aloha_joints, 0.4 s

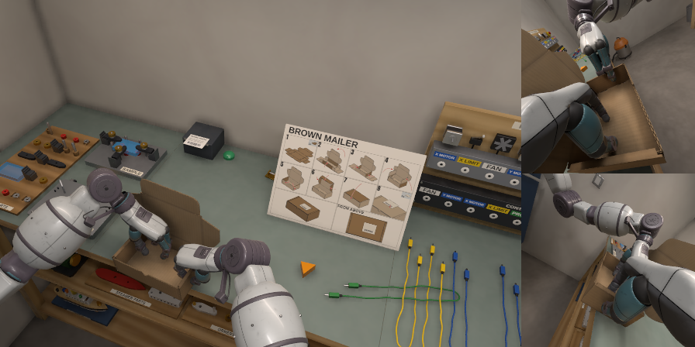R joints 69 38 -48 94 92 -64 -52, 716 -62 46, 7 23 -97, 7 97 24, 0, tips 22 46 152, 26 70 154, 9 56 79. L joints 63 19 -25 85 63 -91 -48, 760 85 23, -2 0 -100, -18 98 0, 20, tips 22 -30 153, 23 -86 154, 9 -54 91. Torso joints 472. Base. Camera 195 -451 1009, 69 26 -68, 38 -92 3
[1.100, 0.333, -0.434, 1.487, 1.101, -1.592, -0.845, 0.16, 0.022, -0.030, 0.153, 0.023, -0.086, 0.154, 0.009, -0.054, 0.091, 1.212, 0.661, -0.841, 1.640, 1.613, -1.120, -0.902, 0.00, 0.022, 0.046, 0.152, 0.026, 0.070, 0.154, 0.009, 0.056, 0.079, 0.472, 0.000, 0.000, 0.000]

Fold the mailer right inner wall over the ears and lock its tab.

[1.094, 0.331, -0.441, 1.469, 1.091, -1.581, -0.859, 0.19, 0.022, -0.028, 0.153, 0.022, -0.087, 0.155, 0.009, -0.054, 0.091, 1.203, 0.651, -0.843, 1.619, 1.614, -1.116, -0.926, 0.00, 0.024, 0.058, 0.148, 0.026, 0.060, 0.150, 0.008, 0.056, 0.079, 0.471, 0.000, 0.000, 0.000]
